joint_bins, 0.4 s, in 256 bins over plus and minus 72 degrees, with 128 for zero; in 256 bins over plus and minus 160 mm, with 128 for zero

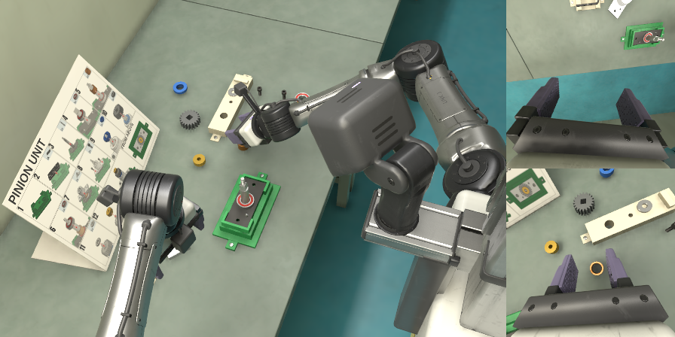R joints 52 65 -78 94 22 -43 -105, 589 -470 78, 72 -19 -67, -25 -97 0, 48. L joints 99 19 -78 97 98 -99 -117, 492 6 399, 4 -8 -100, -29 -96 6, 94. Torso joints 451. Base. Camera 156 364 1285, 25 -50 -83, -93 -35 -6

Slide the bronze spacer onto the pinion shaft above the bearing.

126 126 128 124 125 130 131 129 128 128 128 128 128 128 128 255 128 128 128 128
